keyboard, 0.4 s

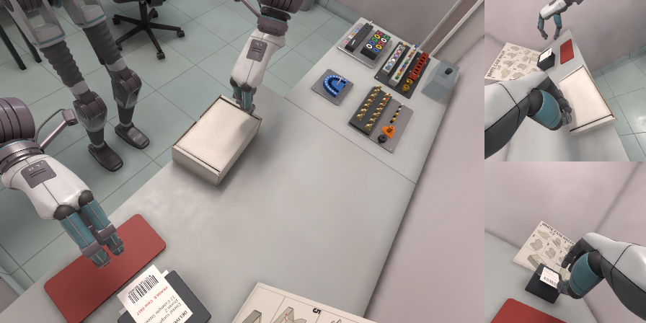R -138 497 123, 48 74 -48, 52 -68 -52, 32, tips 21 31 153, 30 84 154, 6 84 155. L 105 511 485, 17 99 3, 39 -10 92, 0, tips 22 -45 153, 30 -64 155, 6 -65 155. Base. Camera 1498, 15 85 51, 98 -18 0

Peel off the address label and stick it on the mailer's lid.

R> d8 f51 s7 k12 l12 L> thumb 1 -7 -2 index 0 4 -2 middle 0 3 -1
